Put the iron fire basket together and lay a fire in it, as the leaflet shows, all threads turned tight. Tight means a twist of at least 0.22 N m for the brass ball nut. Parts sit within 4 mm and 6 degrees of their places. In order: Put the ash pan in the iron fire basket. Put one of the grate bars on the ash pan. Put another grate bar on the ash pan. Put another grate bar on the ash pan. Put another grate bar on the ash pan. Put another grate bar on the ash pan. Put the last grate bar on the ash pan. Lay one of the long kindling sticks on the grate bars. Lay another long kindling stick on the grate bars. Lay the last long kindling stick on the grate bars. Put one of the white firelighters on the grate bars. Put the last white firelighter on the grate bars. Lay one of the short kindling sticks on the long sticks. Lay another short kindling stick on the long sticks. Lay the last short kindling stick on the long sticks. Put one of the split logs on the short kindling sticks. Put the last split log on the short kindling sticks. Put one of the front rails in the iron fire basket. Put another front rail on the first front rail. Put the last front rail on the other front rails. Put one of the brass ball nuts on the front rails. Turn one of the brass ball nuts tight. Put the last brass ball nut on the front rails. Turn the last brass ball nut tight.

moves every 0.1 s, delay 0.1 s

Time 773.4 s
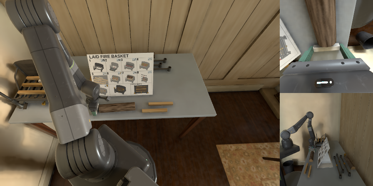C557 R425698349483599499502500400087e423547347

hold
R500499499501500501497
hold
R501499499500500500497
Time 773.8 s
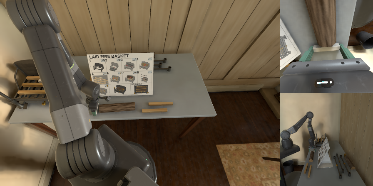C557 R425698349482598500502500400085e424547347

R500499499500500500497
R500499499500500500497
R500500499500500500497
R500500499500500500497
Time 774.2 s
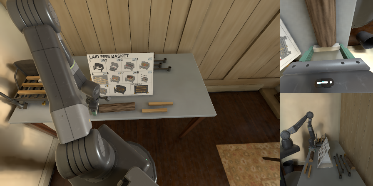C557 R425698349482598499502500400084e424547347

R500497499500500500497
R500487499
R498476499500499500497
R488467504500494500497
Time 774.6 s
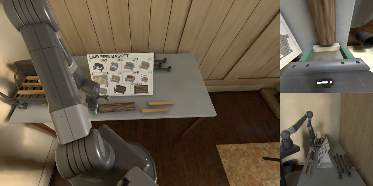C557 R425693349482598499503500400084e424542343

R476463511500487500497
R463465517500480500497
R456470521501476500497
R453473523501475500497
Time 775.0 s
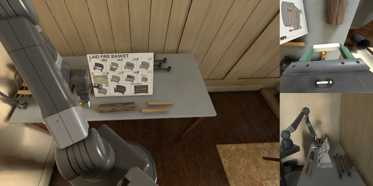C557 R411678356483598495529500404084e419532331

R452474523500475500500
R452473523500474500500
R453473523500474500500
R452475521500474501500
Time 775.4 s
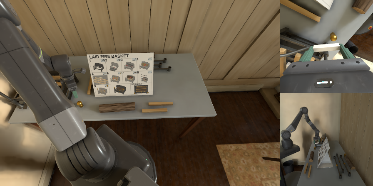C557 R390667366487599489563500423084e413530325

R450477519500474501500
R448479516500474501500
R446481512500473500500
R444485507500473500500
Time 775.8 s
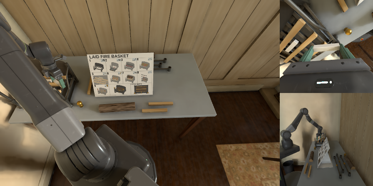C557 R368658373492598484589499454084e403535324

R443488503500473501500
R444492499500474501500
R448495496500476501500
R460497495500482500500
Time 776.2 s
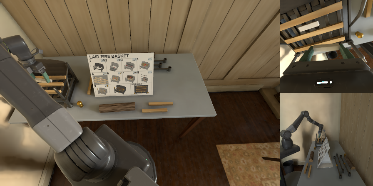C557 R344654374499598482600500491084e391545322

R474498496500489500500
R487499497500494501500
hold
hold
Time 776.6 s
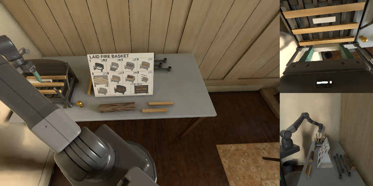C557 R336654373500598482600500502084e387548321

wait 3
R501499500
R502499500
hold
hold
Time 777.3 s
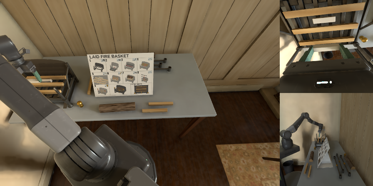C557 R337654373500598482600500502084e387548321

hold
R500510500
R500521502
R500531503
R500534504
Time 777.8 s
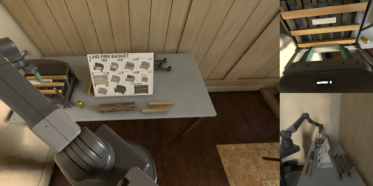C557 R336660373500598482600500502084e385553324

R500533502
R500527501500500501497
R501519500
R501512500
